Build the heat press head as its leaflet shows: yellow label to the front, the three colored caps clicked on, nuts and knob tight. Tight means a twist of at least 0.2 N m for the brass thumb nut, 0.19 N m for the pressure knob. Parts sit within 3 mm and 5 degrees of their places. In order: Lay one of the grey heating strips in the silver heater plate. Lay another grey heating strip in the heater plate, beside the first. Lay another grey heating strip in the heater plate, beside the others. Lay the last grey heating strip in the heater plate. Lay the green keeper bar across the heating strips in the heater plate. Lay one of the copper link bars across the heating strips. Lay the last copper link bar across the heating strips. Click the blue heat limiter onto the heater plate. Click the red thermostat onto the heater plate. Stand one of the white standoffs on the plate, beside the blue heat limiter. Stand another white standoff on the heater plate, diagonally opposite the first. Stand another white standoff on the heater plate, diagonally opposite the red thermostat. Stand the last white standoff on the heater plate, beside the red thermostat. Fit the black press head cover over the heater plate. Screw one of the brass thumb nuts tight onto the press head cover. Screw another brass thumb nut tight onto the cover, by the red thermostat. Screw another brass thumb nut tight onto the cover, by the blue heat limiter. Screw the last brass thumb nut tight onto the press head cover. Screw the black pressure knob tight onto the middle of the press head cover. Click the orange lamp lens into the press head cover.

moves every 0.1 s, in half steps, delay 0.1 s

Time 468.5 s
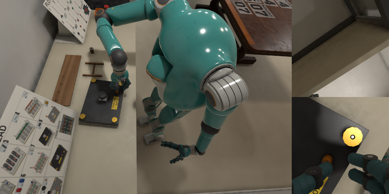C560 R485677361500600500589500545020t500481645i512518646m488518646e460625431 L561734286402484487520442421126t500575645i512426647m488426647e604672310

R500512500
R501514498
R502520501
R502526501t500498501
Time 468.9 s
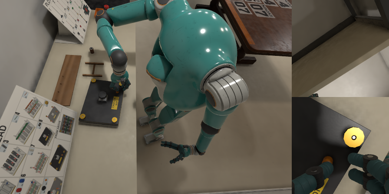C560 R485679360499600499589501545018t500483645i512518646m488518646e460625431 L561734287402484487520442421126t500575645i512426647m488426647e604672310

R504524502
Rt500495503
Rt500494503
Rt500493504
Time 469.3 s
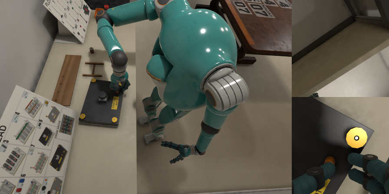C560 R485679360498600498589503545016t500484643i512518646m488518646e460626431 L562734287402484487520442421126t500575645i512426647m488426647e604672309

R505520503
R505510503t500492505
R505500503t500492505
R502494501t500493504
R497490496t500494503
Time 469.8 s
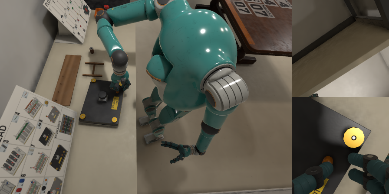C560 R486678361499600499589501545020t500481646i512518646m488518646e460625431 L562734287402484487520442421126t500575645i512426647m488426647e604672310

R486492493
R479498489t500503498
R477510488t500505497
R480520490
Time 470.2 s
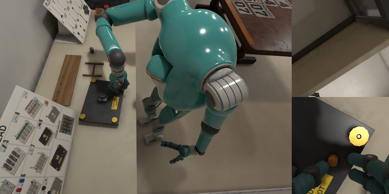C560 R483677359500600500589500545024t500476648i512518646m488518646e459624430 L561734286402484487520442421126t500575645i512426647m488426647e604672310

R489522494
R496516498
R500510500
R500504500
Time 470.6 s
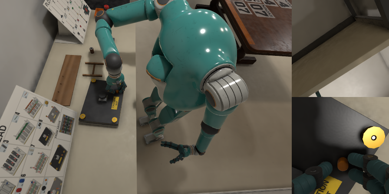C560 R480681358500600500589500545020t500481645i512518646m488518646e460626430 L561734286402484487520442421126t500575645i512426647m488426647e604672310

hold
hold
Rt500505500i500495500m500496500
hold
hold
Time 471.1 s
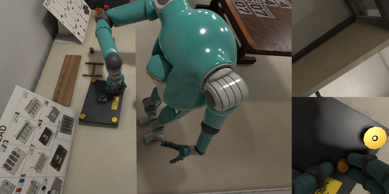C560 R480682358500600500589500545016t500483645i512516647m488516646e460626430 L561734286402484487520442421126t500575645i512426647m488426647e604672310

Rt500505500i500495500m500496500
Rt500505500i500495500m500496500
Ri500499500
Rt500499500m500496500
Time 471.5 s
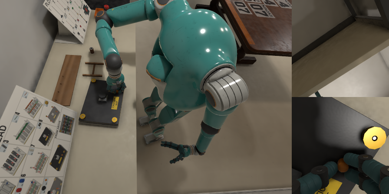C560 R480682358500600500589500545007t500488646i512513647m488512647e460626430 L561734286402484487520442421126t500575645i512426647m488426647e604672310

Rt500502499i500497499m500499500
Rt500507497i500492497m500496498
Rt500510496i500491497m500495498
R500498500m500494497
R500494500
R500494500
R500494500t500509496i500492497m500494498
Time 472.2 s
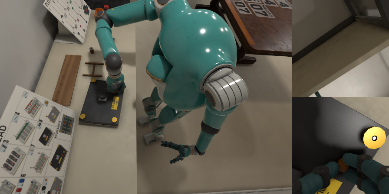C560 R480681358500600500589500545004t500490645i512511647m488511646e460626430 L561734286402484487520442421126t500575645i512426647m488426647e604672310

Rt500511495i500490496m500493497
Rt500511495m500493497
Rt500505498i500495498m500498499
R500504500t500500501i500497499m500499500
R500508500
